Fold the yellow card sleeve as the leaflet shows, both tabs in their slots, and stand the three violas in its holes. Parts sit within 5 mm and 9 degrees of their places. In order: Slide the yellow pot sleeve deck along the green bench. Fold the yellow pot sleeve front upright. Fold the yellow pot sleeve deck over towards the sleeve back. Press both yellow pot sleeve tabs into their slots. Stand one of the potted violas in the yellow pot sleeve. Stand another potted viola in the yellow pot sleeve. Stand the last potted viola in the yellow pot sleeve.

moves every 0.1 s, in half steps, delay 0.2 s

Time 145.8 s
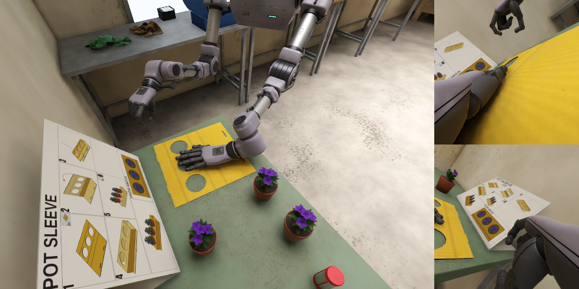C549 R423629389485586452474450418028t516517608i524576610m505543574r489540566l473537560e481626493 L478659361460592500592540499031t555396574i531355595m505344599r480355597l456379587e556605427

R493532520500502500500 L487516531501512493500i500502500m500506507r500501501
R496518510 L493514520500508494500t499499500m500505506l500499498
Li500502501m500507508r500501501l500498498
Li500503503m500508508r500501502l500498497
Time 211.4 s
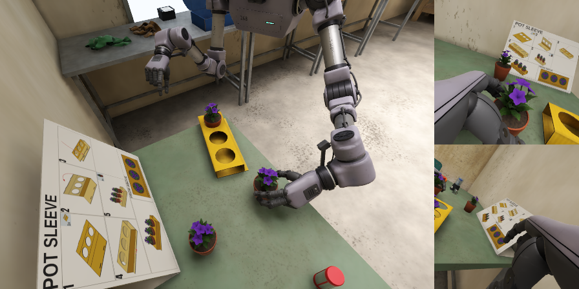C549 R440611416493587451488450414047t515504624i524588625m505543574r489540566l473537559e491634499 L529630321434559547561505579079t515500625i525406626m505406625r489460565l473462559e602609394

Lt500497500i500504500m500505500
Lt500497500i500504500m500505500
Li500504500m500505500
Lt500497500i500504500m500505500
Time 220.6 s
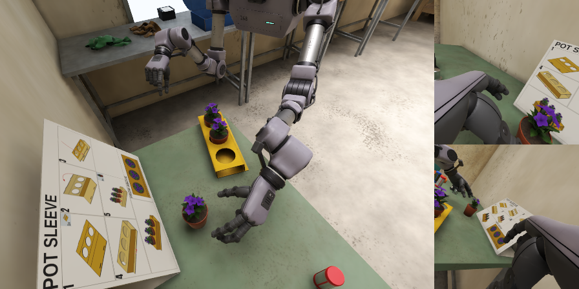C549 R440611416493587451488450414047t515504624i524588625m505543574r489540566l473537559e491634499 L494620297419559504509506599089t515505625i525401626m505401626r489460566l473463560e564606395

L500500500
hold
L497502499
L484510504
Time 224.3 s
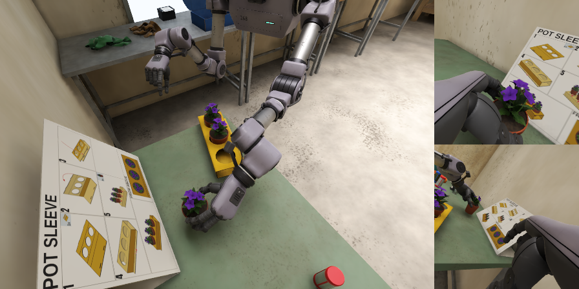C549 R440611416493587451488450414047t515504624i524588625m505543574r489540566l473537559e491634499 L478624303420559507513506599061t514491624i524415625m505416625r488459557l473461553e554604398

L520452539500524500500
L530470553500532500500
L534478564500538500500
L534490568503540501500
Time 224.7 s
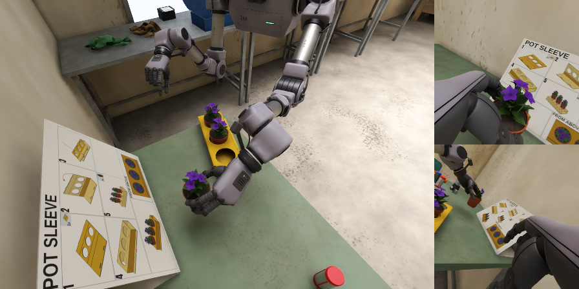C549 R440611416493587451488450414047t515504624i524588625m505543574r489540566l473537559e491634499 L481611310421559516524506597061t515491624i524415626m505416625r488458556l472461551e557606398

L531496567503540501500
L533500566500540500500
L533504566500540500500
L533510566500540500500
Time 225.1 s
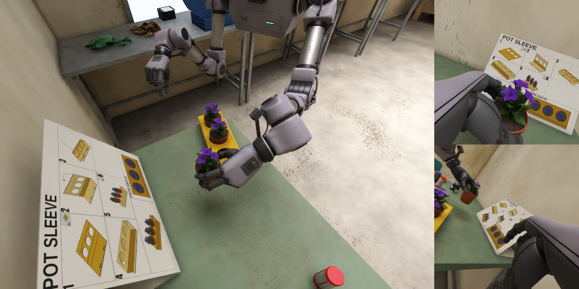C549 R440611416493587451488450414047t515504624i524588625m505543574r489540566l473537559e491634499 L488609325429559538550506586061t515491624i524415626m505416625r488458556l472461551e567610398

L531514567501540502500
L532520569503538501500
L530524565502536499500
L524522551500530500500
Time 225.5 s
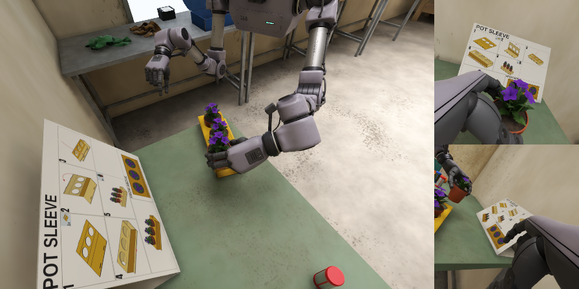C549 R440611416493587451488450414047t515504624i524588625m505543574r489540566l473537559e491634499 L496612340442559556572506569061t515491624i524415626m505416625r488458556l472461551e576613398

L515514533501520502500
L509506516503510501500t503485499i499509499r500499499l500499500
hold
hold
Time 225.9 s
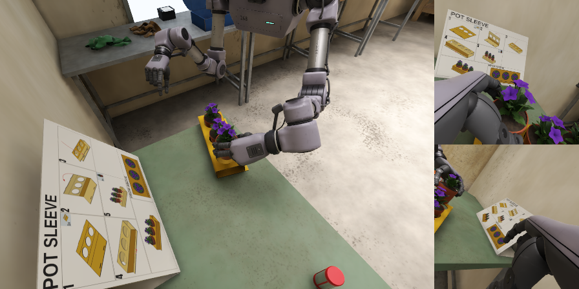C549 R440611416493587451488450414047t515504624i524588625m505543574r489540566l473537559e491634499 L501616351453559566584506554061t515491624i524415626m505416625r488458556l472461551e581615399

hold
L498514501
L494528502
L494538502
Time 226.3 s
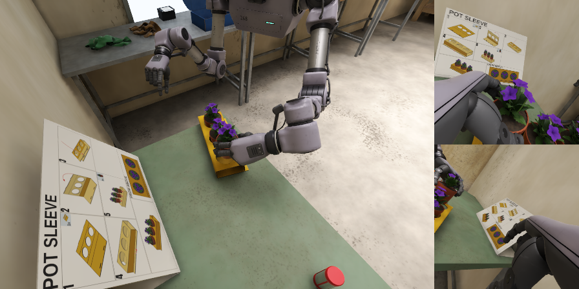C549 R440611416493587451488450414047t515504624i524588625m505543574r489540566l473537559e491634499 L501616351453559566584505554061t516491624i524415625m505416625r488457555l472460551e582615399

L498540501
L502540499
L502534499
L500526500
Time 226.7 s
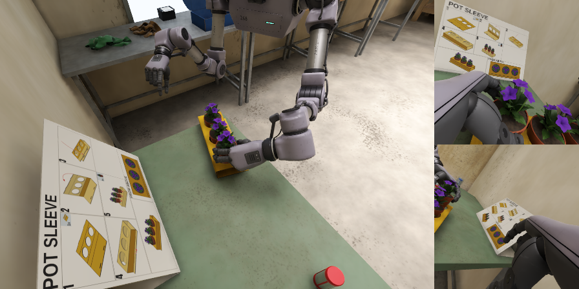C549 R440611416493587451488450414047t515504624i524588625m505543574r489540566l473537559e491634499 L500624351454558567584505554061t516491624i524415625m505416625r488457555l472460551e581617401

L498520501t501488499i499507500m500504499
L500512500t500496500i500502500m500502500
Lt500501500i500499500m500499500
hold
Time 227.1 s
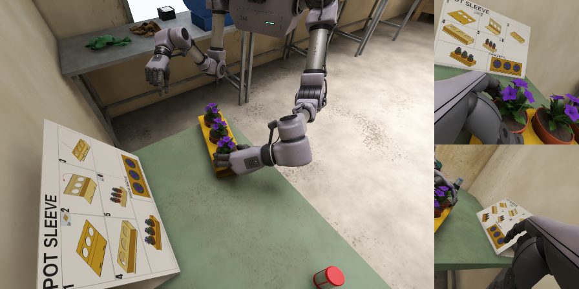C549 R440611416493587451488450414047t515504624i524588625m505543574r489540566l473537559e491634499 L500630351453558567584505554061t516492624i524415625m505416625r488457555l472460551e581618403

Lt500501500i500499500m500499500
Lt500501500i500499500m500499500
Lt500503500i500497500m500497500
Lt500507500i501494500m500493500r500501503l500501502
Lt499505500r500503506l500501504
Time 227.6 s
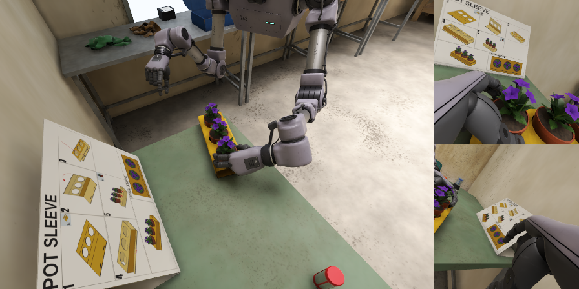C549 R440611416493587451488450414047t515504624i524588625m505543574r489540566l473537559e491634499 L500630351453558566584505554065t516494624i524413625m505414625r488457555l472460551e581618403

Li500497500r500502507l500501504
Lr500502506l500501505
Lr500501505l500501504
Ll500501504
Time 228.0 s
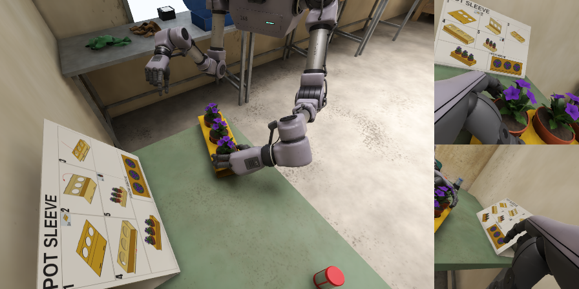C549 R440611416493587451488450414047t515504624i524588625m505543574r489540566l473537559e491634499 L500630351453558566584505554077t515499624i525407625m505408625r489459561l473461554e581618403

Ll500501502
hold
L501498497t500501500i500499500m500498500
L508488488t500505500i500495500m500495500
L516474476t500506500i501494500m500494500
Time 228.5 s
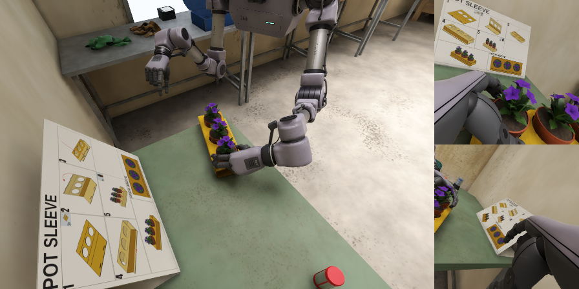C549 R440611416493587451488450414047t515504624i524588625m505543574r489540566l473537559e491634499 L500630351453558566584505554077t515499624i525407625m505408625r489460566l473462559e581618403

L525462464
L529454460t500501500i500499500m500499500
L533450463t500503500i500498500m500497500
L534444467t500506499i500496500m500494500
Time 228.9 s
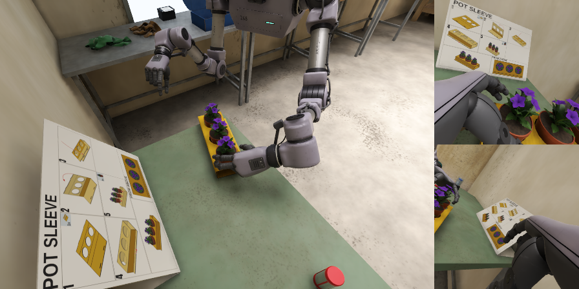C549 R440611416493587451488450414047t515504624i524588625m505543574r489540566l473537559e491634499 L504625347453558566584505554088t515505624i525401625m505402625r489460566l473462559e582614398

L538438470t500507499i501494500m500492500
L541434473i500495499
L533448480
L521464487
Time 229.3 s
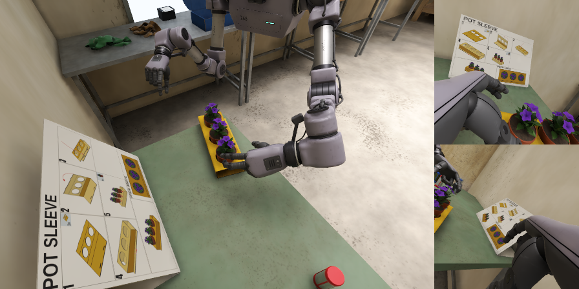C549 R440611416493587451488450414047t515504624i524588625m505543574r489540566l473537559e491634499 L511612339453559566584505554096t515510624i526397625m505396625r489460566l473462559e587607391

L509482494
hold
hold
hold
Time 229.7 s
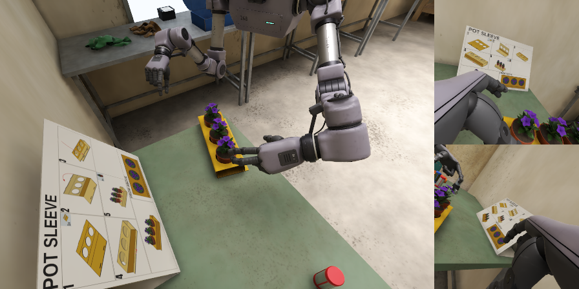C549 R440611416493587451488450414047t515504624i524588625m505543574r489540566l473537559e491634499 L516604336453559566584505554096t515512623i526394624m505394625r489460566l473462559e590603388

hold
hold
hold
hold
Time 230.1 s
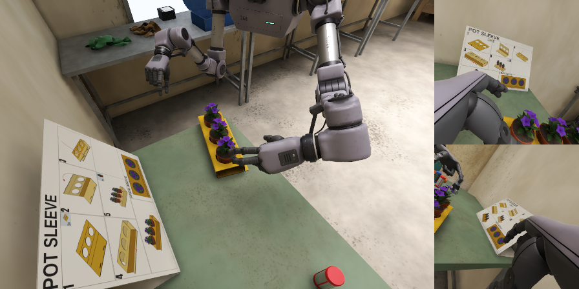C549 R440611416493587451488450414047t515504624i524588625m505543574r489540566l473537559e491634499 L516604336453558566584505554096t515512623i526394624m505394625r489460566l473462559e590603388

hold
hold
hold
hold
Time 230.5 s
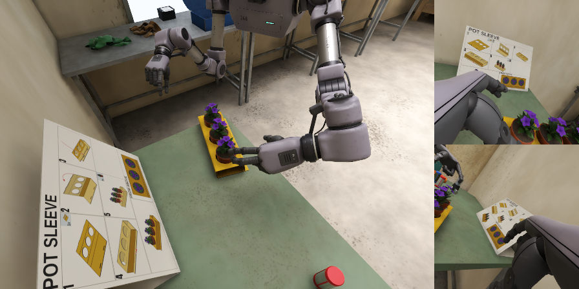C549 R440611416493587451488450414047t515504624i524588625m505543574r489540566l473537559e491634499 L516604336453558566584505554096t515512623i526394624m505394625r489460566l473462559e590603388

done
